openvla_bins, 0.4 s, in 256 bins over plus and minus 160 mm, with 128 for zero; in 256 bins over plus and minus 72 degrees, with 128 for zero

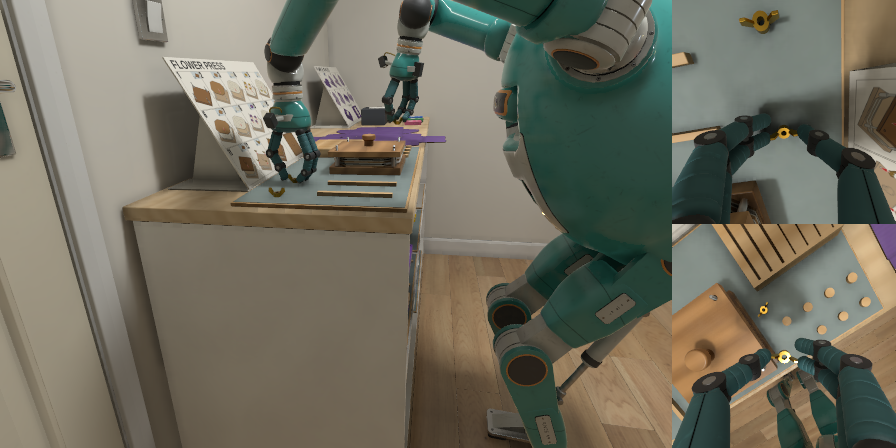R 153 -275 1028, -11 87 47, 69 -27 67, 27, tips 0 -23 145, 12 20 146, -12 22 147. L -89 -107 854, 4 94 34, -90 -12 43, 29, tips 0 24 146, 12 -22 147, -12 -22 147. Base. Camera 1016, -4 -94 -34

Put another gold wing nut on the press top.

130 144 98 128 128 128 47 128 128 128 128 128 128 128 128 128 128 124 127 128 128 128 25 128 125 127 128 132 128 128 131 129 128 128 128
